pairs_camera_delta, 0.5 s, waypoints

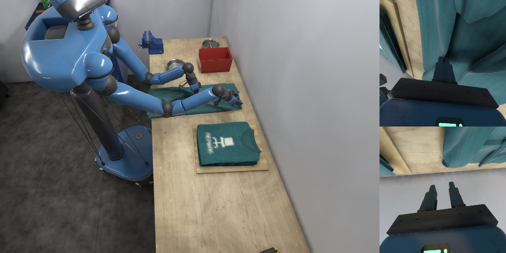R 311 -159 1356, 67 18 72, -37 -76 53, 32. L 61 -182 1455, 32 84 43, -13 -41 90, 2. Base. Camera 1991, 3 -58 -81

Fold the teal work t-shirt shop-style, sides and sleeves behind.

R: position x=+0 y=+0 z=+0 rotation rx=-0.1 ry=+0.0 rz=+0.0 | L: position x=+0 y=+3 z=+3 rotation rx=-0.3 ry=+0.1 rz=-0.1 grip=-2 | base forward=+0 left=+0 turn_left=+0.0
